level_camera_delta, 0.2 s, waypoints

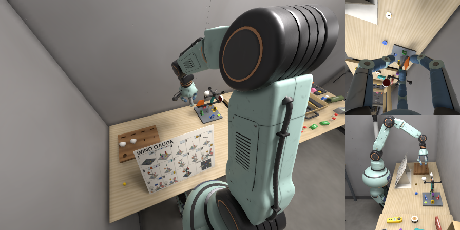R 107 491 502, 25 96 15, -17 -11 98, 40, tips 0 -28 146, 24 14 147, -24 14 146. Base. Camera 771, 0 78 62, 100 0 0

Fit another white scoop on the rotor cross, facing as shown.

R453514485485460500501t500500500i500500500m500500500 B500500500
